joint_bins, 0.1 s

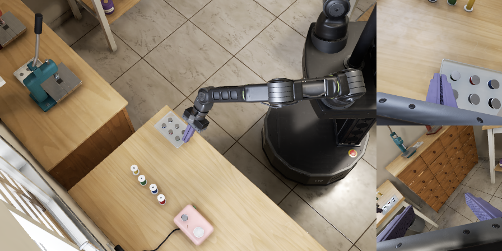R joints 9 -14 -33 137 68 32 74, 462 -358 259, 81 26 -53, 14 -96 -26, 110. L joints 10 60 12 76 94 -48 100, 709 288 24, 39 39 -83, 71 -71 0, 2. Torso joints 541. Camera 579 1069 1871, 6 -42 -91, -100 -1 -6

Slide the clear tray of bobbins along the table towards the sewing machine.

128 128 128 128 128 128 128 255 134 118 125 143 122 135 134 9 128
